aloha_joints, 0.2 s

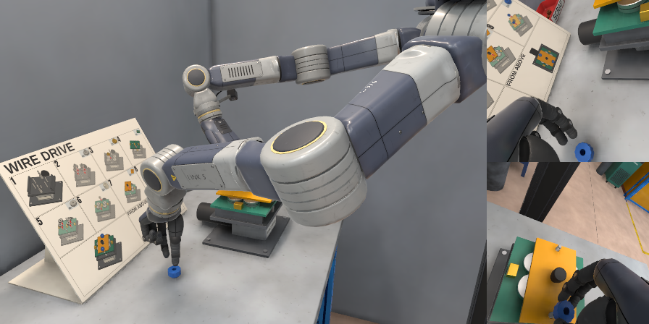R joints -8 77 -79 24 99 -101 -125, 536 1 158, 11 -6 -99, -91 39 -13, 19, tips 15 32 124, 24 65 125, 6 66 125, -10 42 56, -22 42 51. L joints 48 64 -96 65 84 -48 -31, 562 230 53, -9 9 -99, -70 70 13, 28, tips 15 -25 125, 24 -68 126, 6 -69 125, -10 -40 66, -22 -39 59. Torso joints 679. Base. Camera 190 797 486, 34 -88 -33, -93 -35 0
[0.838, 1.120, -1.684, 1.137, 1.465, -0.830, -0.546, 0.29, 0.015, -0.025, 0.125, 0.024, -0.068, 0.126, 0.006, -0.069, 0.125, -0.010, -0.040, 0.066, -0.022, -0.039, 0.059, -0.133, 1.352, -1.375, 0.416, 1.721, -1.756, -2.183, 0.19, 0.015, 0.032, 0.124, 0.024, 0.065, 0.125, 0.006, 0.066, 0.125, -0.010, 0.042, 0.056, -0.022, 0.042, 0.051, 0.679, 0.000, 0.000, 0.000]

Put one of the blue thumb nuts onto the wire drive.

[0.838, 1.120, -1.683, 1.137, 1.466, -0.830, -0.547, 0.30, 0.015, -0.025, 0.125, 0.024, -0.068, 0.126, 0.006, -0.069, 0.125, -0.010, -0.040, 0.066, -0.022, -0.039, 0.059, -0.121, 1.349, -1.376, 0.440, 1.716, -1.745, -2.174, 0.04, 0.017, 0.052, 0.116, 0.023, 0.055, 0.122, 0.006, 0.053, 0.121, -0.011, 0.042, 0.056, -0.022, 0.042, 0.051, 0.680, 0.000, 0.000, 0.000]
